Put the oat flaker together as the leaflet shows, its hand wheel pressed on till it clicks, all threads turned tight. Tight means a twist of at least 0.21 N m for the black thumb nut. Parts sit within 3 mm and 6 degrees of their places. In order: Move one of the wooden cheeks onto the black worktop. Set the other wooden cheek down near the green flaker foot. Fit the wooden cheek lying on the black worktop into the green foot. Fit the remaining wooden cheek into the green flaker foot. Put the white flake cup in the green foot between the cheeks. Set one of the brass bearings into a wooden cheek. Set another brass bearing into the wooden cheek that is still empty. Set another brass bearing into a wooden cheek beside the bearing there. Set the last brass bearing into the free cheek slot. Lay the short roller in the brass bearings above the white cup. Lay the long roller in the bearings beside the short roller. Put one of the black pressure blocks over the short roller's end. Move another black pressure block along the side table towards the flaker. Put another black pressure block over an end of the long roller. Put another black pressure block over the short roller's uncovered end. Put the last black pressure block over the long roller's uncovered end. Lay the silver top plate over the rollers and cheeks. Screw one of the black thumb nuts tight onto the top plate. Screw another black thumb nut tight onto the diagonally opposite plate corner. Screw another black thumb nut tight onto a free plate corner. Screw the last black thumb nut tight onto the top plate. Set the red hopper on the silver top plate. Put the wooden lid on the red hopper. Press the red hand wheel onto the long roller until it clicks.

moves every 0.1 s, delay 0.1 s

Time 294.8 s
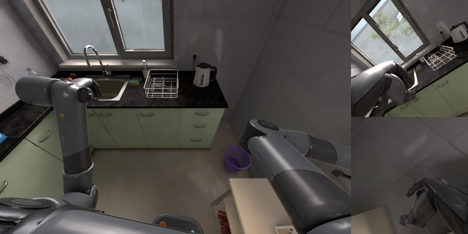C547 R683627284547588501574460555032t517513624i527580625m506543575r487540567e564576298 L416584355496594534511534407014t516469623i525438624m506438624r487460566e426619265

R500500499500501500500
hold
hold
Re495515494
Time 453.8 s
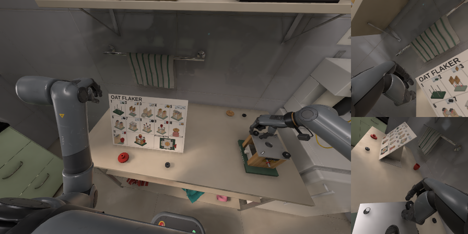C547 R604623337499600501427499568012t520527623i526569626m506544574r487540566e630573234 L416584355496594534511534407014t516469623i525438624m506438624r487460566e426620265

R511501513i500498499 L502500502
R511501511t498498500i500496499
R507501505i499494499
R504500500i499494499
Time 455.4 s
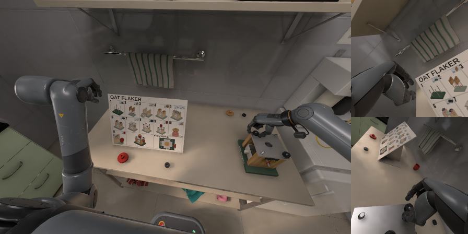C547 R603623337499600501427499568014t518526624i525568625m506544574r487540566e630571233 L416584355496594534511534407014t516469623i525438624m506438624r487460566e426619265

R511501510t499499500 L502500502
R511501513t497498500
R511500511t498498500i500496499
R507501505i500494499
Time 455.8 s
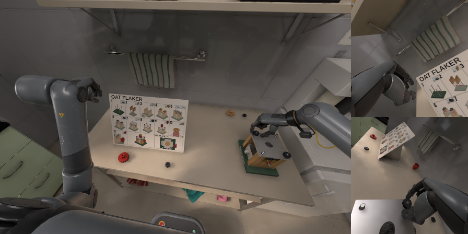C547 R607623340499600501427499568015t518526623i526572626m506544574r487540566e629573237 L416584355496594534511534407014t516469623i525438624m506438624r487460566e426619265

R504500500i499494499 L502500499
hold
Ri499492499
R499500500t500496500i500495499
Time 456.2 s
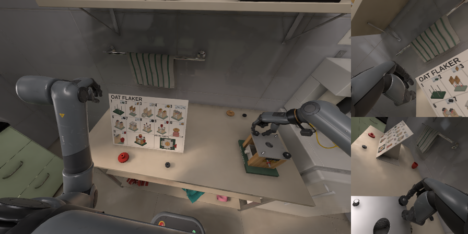C547 R608623341499600501427499568016t517525623i526572625m506544574r487540566e629573237 L417584355496594534511534407014t516469623i525438624m506438624r487460566e426619265

R496501504
R493501505500502500500 L500499499
R494500501500508500500i500498499
R495500497500513500500i500503500
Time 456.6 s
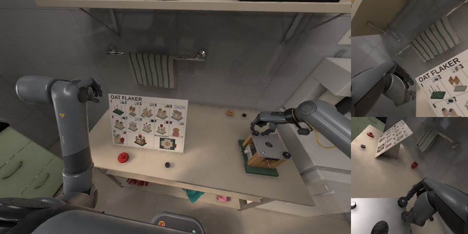C547 R605624342499600501429499570017t517522623i525567625m506544574r487540566e629574237 L416584355496594534511534407014t516469623i525438624m506438624r487460566e425619265

R497500495500515500500
R497499495500515500500i500503501
R497499495500514500500
R497500497500511500500i500501500
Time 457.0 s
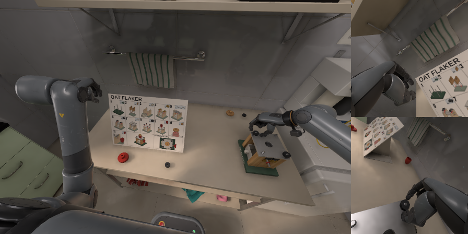C547 R604624340499600500446499584019t517521623i526570625m506544574r487540566e630571232 L416584355496594534511534407014t516469623i525438624m506438624r487460566e426619265

R498500499500506500500
hold
hold
hold
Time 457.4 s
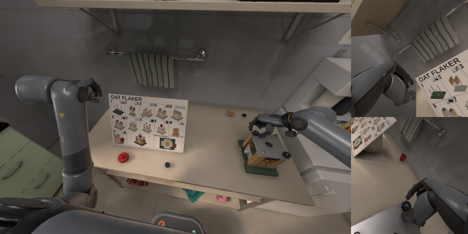C547 R603624340499600501453499588019t517521623i526571625m506544574r487540566e630570231 L416584355496594534511534407014t516469623i525438624m506438624r487460566e426619265

Rt500505500i500496500
R500500499
Ri500496500
R500500500t500499500i500496500
Ri500496500
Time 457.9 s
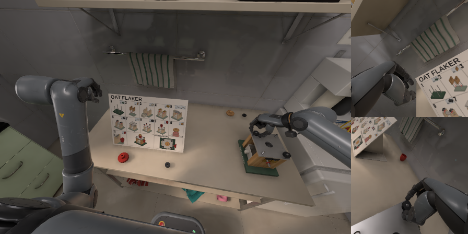C547 R603624339499600501453499588014t517525624i525566625m506544574r487540566e630570231 L416584355496594534511534407014t516469623i525438624m506438624r487460566e426619265

Ri500495500
Ri500495500
Rt500506499i499495498
Rt502520495i499482493m500500498r500500498
Rt502525492i498478490m500500497r500500497
Rm500500497
Rt503521494i498479492m500500497r500500497
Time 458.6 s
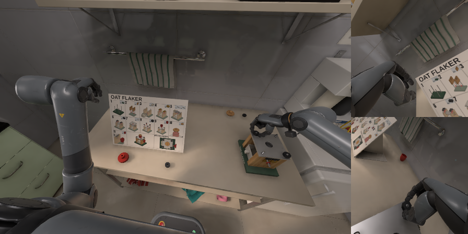C547 R603624339499600500453499588010t516527623i525562624m506544572r487540564e630570231 L416584355496594534511534407014t516469623i525438624m506438624r487460566e426619265

Rt504524492i498475489m500500497r500500497
Rt505529490i498472486m500500497
Rt505533487i497469483m500500497r500500497
Rt506537484i497465480m500500497
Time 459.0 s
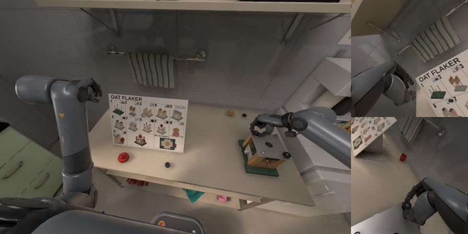C547 R603624339499600501453499588009t516527623i525562624m506544569r487540561e630570231 L416584355496594534511534407014t516469623i525438624m506438624r487460566e426619265

Rt507540481i497463477m500500497r500501497
Rm500500497 L500500500
Rt508539482r500501498
R501499500500502500500m500501498r500501499
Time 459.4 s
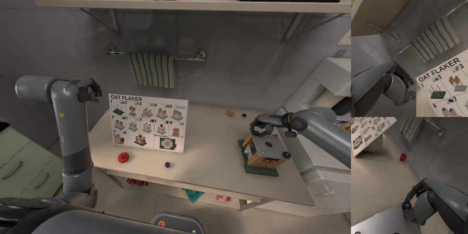C547 R603624339499600501453499588008t515528623i525561624m506544565r487541558e630570231 L416584355496594534511534407014t516469623i525438624m506438624r487460566e426619265

R501499500500508500500
R501499500500513499500
R501499500501514499500
R502499500501515500500
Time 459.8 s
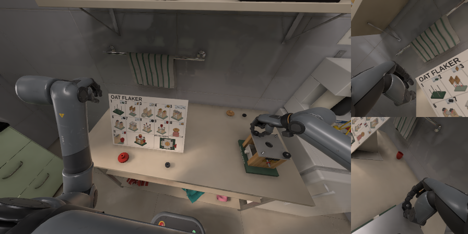C547 R603624339500600501465499594008t513528623i525561624m506545563r487542557e631570229 L416584355496594534511534407014t516469623i525438624m506438624r487460566e426619265

R502499500500515500500
R502499500500515500500t513539482r500501499
R503499500500515500500
R503499500500514499500
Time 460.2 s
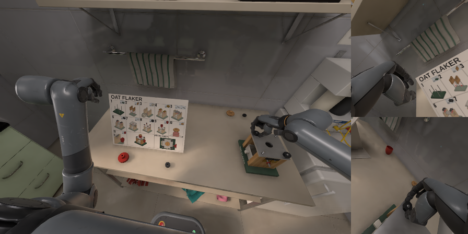C547 R603624339499600501486499599008t510529622i525561624m506545563r486543556e630572227 L416584355496594534511534407014t516469623i525438624m506438624r487460566e426619265

R503499500500513499500
R503499500500512500500t516539481i497464478
R503499500500511500500
R503499500500511499500
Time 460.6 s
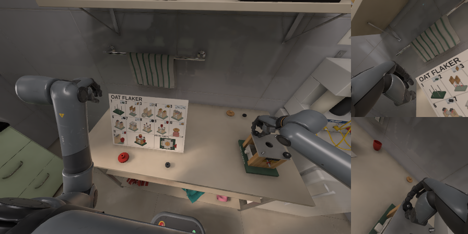C547 R603624339499600501503499600008t510529622i525560624m506545563r486543556e630575227 L416584355496594534511534407014t516469623i525438624m506438624r487460566e426619265

R503499500500511499500t517539481
R503499500500510500500
R503499500500507500500
R503499499500505499500t518539481
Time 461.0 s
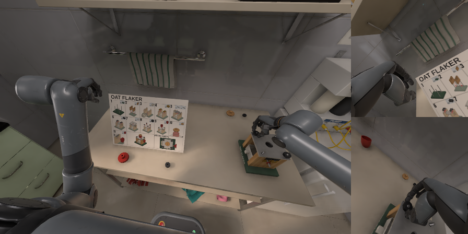C547 R603624339499600501517499599008t510529622i525561624m506545563r486543556e629577228 L416584355496594534511534407014t516469623i525438624m506438624r487460566e426619265

R503499499500505499500
R503499499500505500500
R503499499500505500500
R503499499500505500500t519540481i498463478
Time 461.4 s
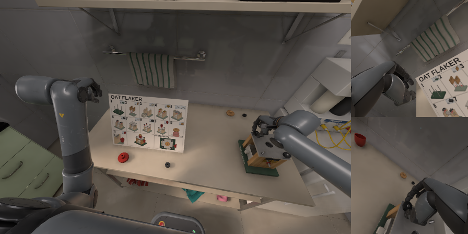C547 R604624339500600501522499598008t511528622i525561624m506545563r486543556e628578228 L416584355496594534511534407014t516469623i525438624m506438624r487460566e426619265

R503499499500504500500
R502499499500504500500
R502499500500505499500e500499503
R502500500499505499500
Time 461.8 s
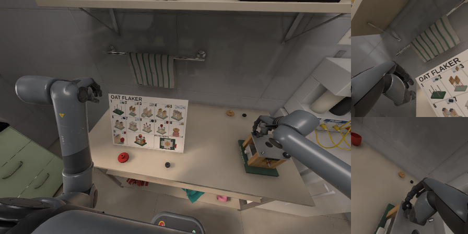C547 R604624339500600501526499597009t513528623i525561624m506545563r486543556e628579228 L416584355496594534511534407014t516469623i525438624m506438624r487460566e426619265

R502499499499505500500
R502499499500505500500
R502500499500505500500
R502499499500505500500
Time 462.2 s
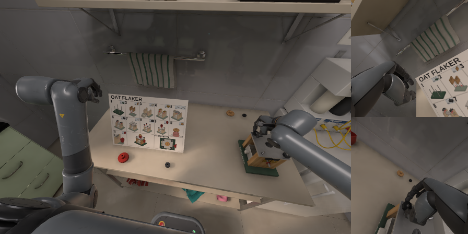C547 R604624339500600501531499595009t513528623i525561624m506545563r486543556e628579229 L416584355496594534511534407014t516469623i525438624m506438624r487460566e426619265

R502499499500505500500
R502500499500505500500
R502500499500505500500t518540480i498462477
R502499499500505499500
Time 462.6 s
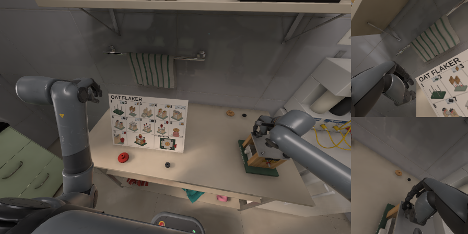C547 R604624339500600501536499593009t513528623i525561624m506545563r486543556e628580229 L416584355496594534511534407014t516469623i525438624m506438624r487460566e426619265

R502499499500505499500
R501500499500505500500
R501500499500505500500
R501499499499505500500
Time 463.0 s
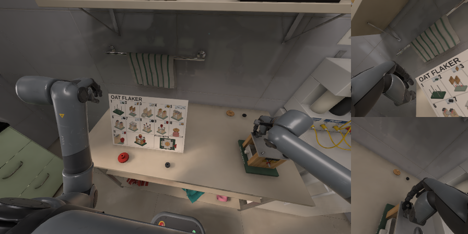C547 R604624339500600501540499592009t514528623i525561624m506545563r486543556e627581230 L416584355496594534511534407014t516469623i525438624m506438624r487460566e426619265

R501499499499505500500
R501500499500505500500
R500500499500500500500
hold
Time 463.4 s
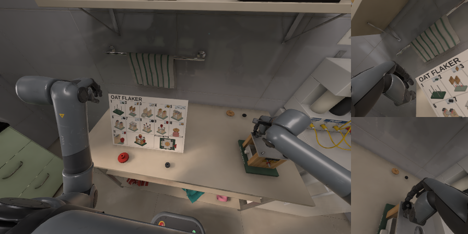C547 R604624339500600501544499590009t514528623i525561624m506545563r486543556e627582231 L416584355496594534511534407014t516469623i525438624m506438624r487460566e426619265

hold
Rt518541479i498462476
hold
Rt515536484i498466482
Rt507516496i498485495
Rt499500500i500501500
Rt500499500
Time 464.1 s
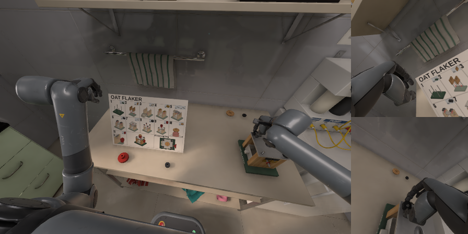C547 R604624339500600501542499591010t514527623i525562625m506545563r486543556e627581231 L416584355496594534511534407014t516469623i525438624m506438624r487460566e426619265

Rt501498500i500501500
Rt502498500i500501500
Rt501495500i500503500m500500501r500500501
Rt502491500i501509500m500499505r500499505
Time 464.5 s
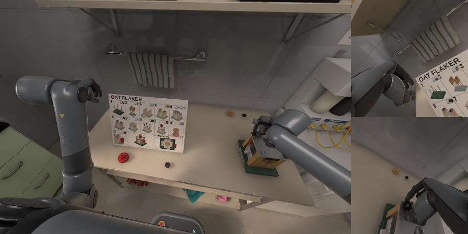C547 R604624339500600501543499590015t514524623i525566625m506545563r486543556e627582231 L416584355496594534511534407014t516469623i525438624m506438624r487460566e426619265

Rt502494500i501511499m500498507
Rt502498501i501506500m500499507r500499505
R500498500i500501500m500500506r500499505
R500484500m500501504r500499505
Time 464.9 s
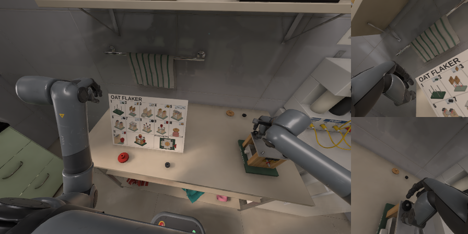C547 R604624339500600501543499590024t516518623i526575625m506543571r487542562e627582231 L416584355496594534511534407014t516469623i525438624m506438624r487460566e426619265

R500466501t500501500m500501503r500499504
R500470500r500499502
Rm500500501
R500498500
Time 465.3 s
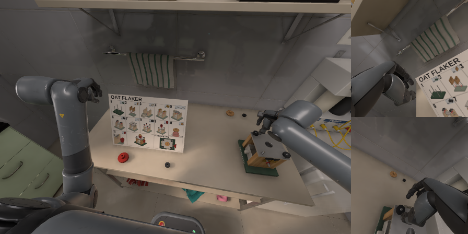C547 R604614339500600501543499590023t517520624i526574625m506544575r487540566e628578232 L416584355496594534511534407014t516469623i525438624m506438624r487460566e426619265

hold
hold
hold
R490503497500499500500t500496500i500504500
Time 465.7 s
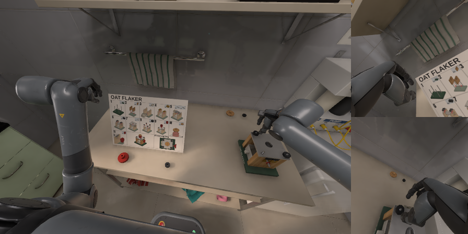C547 R604614339500600501543499590023t517520624i526574625m506544575r487540567e628578232 L416584355496594534511534407014t516469623i525438624m506438624r487460566e426619265

R478506494500497500500
R465510491500496500500i500503500
R456513489500496500500
R452514488500495500500
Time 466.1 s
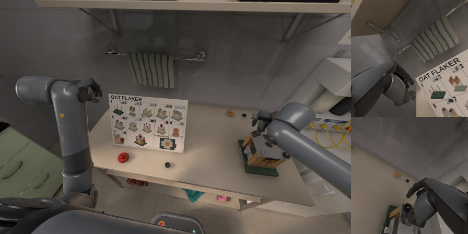C547 R593617336500600501539499592028t517516624i526577625m506544575r487540567e626582233 L416584355496594534511534407014t516469623i525438624m506438624r487460566e426619265

R451514487500495500500e493514509
R451514487500495500500
R452514487500495500500
R453514487499495501500
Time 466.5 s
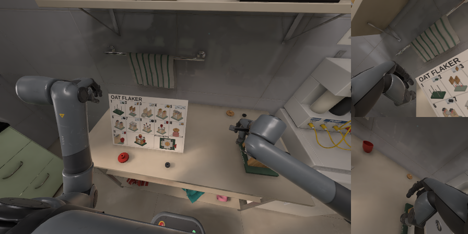C547 R572623330501600501532499595028t517516624i526577625m506544575r487540567e622590238 L416584355496594534511534407014t516469623i525438624m506438624r487460566e426619265

R452514487499494501500
R452514487500494500500
R451514487500495500500
R452514487500495500500e479519518
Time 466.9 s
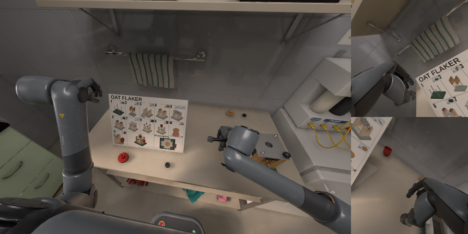C547 R551629324501600501524499597028t517516624i526577625m506544575r487540567e614599244 L416584355496594534511534407014t516469623i525438624m506438624r487460566e426619265

R452515487500495501500e478517518
R453514488500495501500e475517516
R451514487500495500500e472518516
R452514487500495500500e471516516
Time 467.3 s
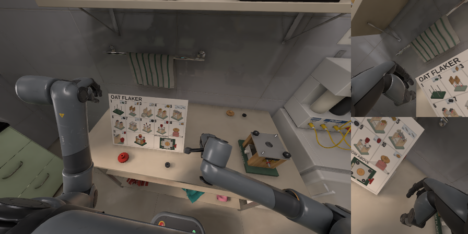C547 R530636319500600501517499598028t517516624i526577625m506544575r487540567e603607252 L416584355496594534511534407014t516469623i525438624m506438624r487460566e426619265

R452514487499494501500
R452514488499494500500
R454514488500495500500
R462511489500496501500
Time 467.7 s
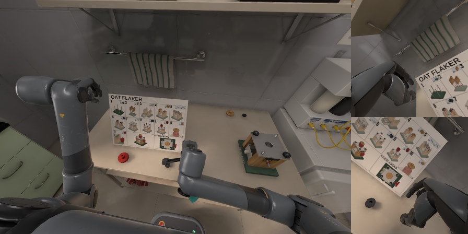C547 R507643312501600500509500600028t517516624i526577625m506544575r487540567e589613258 L416584355496594534511534407014t516469623i525438624m506438624r487460566e426619265

R473508492500497501500
R486504496e491501505
hold
hold
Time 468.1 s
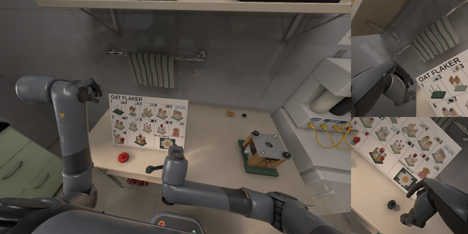C547 R500645310500600500506500600028t517516624i526577625m506544575r487540567e584614260 L416584355496594534511534407014t516469623i525438624m506438624r487460566e426619265

hold
hold
R491508503t500504500i500498500
R482517506500501500500t500506500i499495500
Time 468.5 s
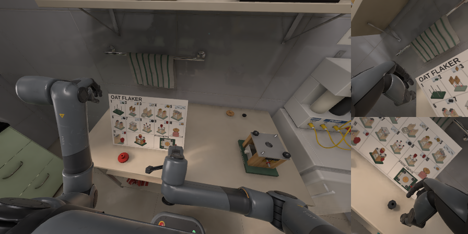C547 R500645310500600500506500600028t517516624i526577625m506544575r487540567e583615260 L416584355496594534511534407014t516469623i525438624m506438624r487460566e426619265

R483522505t500506500
R489523503t500505500i499496500
R496522501t500504500i499496500
R500520500t500504500i499496500
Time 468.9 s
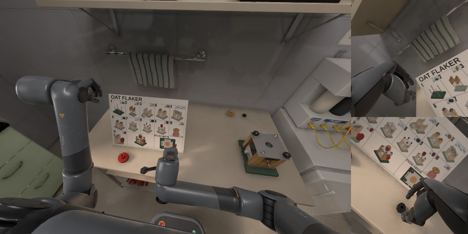C547 R494654312500600500507500600019t517523624i526572625m506544575r487540567e578616260 L416584355496594534511534407014t516469623i525438624m506438624r487460566e426619265

R501513500t500505500i499496500
Rt500505500i499496500
Rt500505500i499496500
R500500499t500500499i500498500
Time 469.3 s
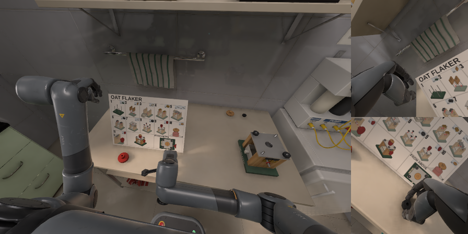C547 R493659312500600500507500600011t517528624i525567625m506544575r487540567e578617259 L416584355496594534511534407014t516469623i525438624m506438624r487460566e426619265

Rt501507498i500493498m500500499r500500499e501498503
Rt502515495i499486495m500500497r500500497
Rt502521494i498481493
Rt503520494m500500497r500500497
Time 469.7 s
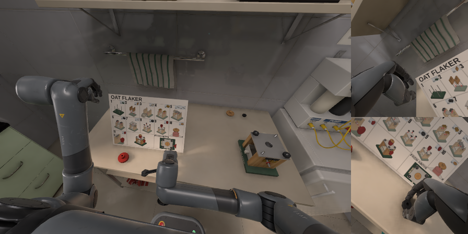C547 R493659312500600500507500600009t516529623i525565624m506544573r487540565e578616260 L416584355496594534511534407014t516469623i525438624m506438624r487460566e426619265

Rm500500497r500500497
R501494501m500500497r500500497
R503485502t505519494m500500497r500500497
R514479505
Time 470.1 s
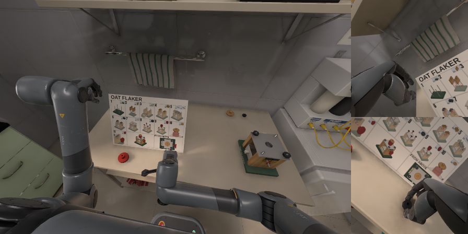C547 R494657312500600500507500600008t514530623i525565624m506544569r487540561e579616260 L416584355496594534511534407014t516469623i525438624m506438624r487460566e426619265

R531480510500499500500i498481493m500500497r500501497
R543483515
R547485516499499500500t506519494m500500497r500501498e538484494
R547485516500499500500e538481494
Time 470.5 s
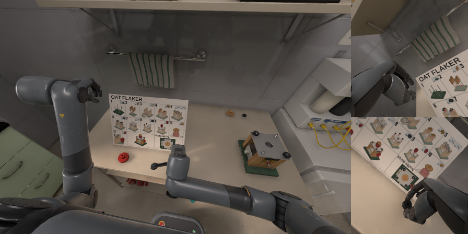C547 R508649317500600500506500600008t515530623i525565624m506544566r487541558e592611258 L416584355496594534511534407014t516469623i525438624m506438624r487460566e426619265

R547484516500499500500
R546484516500499500500m500501498r500501499
R547484516500498499500
R547484514
